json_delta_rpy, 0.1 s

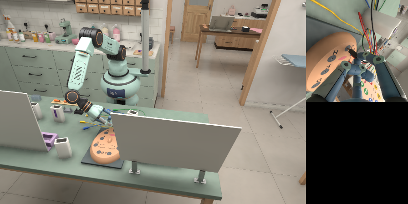R 552 130 84, -1 79 -61, 6 61 79, 15, tips 0 28 102, 8 4 145, -7 5 144. Base. Camera 1332 417 755, -84 -8 -54, -12 99 4

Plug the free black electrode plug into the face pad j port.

{"arm": {"grip": 0.00}}
